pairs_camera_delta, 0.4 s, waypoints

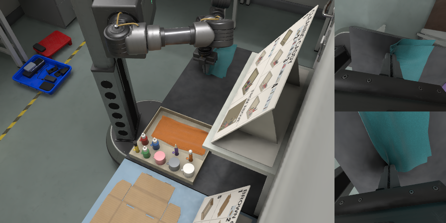R 197 -209 1691, 13 62 78, 87 30 -38, 2. L 270 -354 1793, 13 62 78, 87 30 -39, 3. Base. Camera 1253, -8 -60 -80

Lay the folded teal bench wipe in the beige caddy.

R: position x=+0 y=-4 z=-8 rotation rx=+0.6 ry=-1.0 rz=+0.1 grip=-1 | L: position x=+2 y=-5 z=-9 rotation rx=+0.1 ry=-1.4 rz=-0.2 grip=-3 | base forward=+0 left=+0 turn_left=+0.0
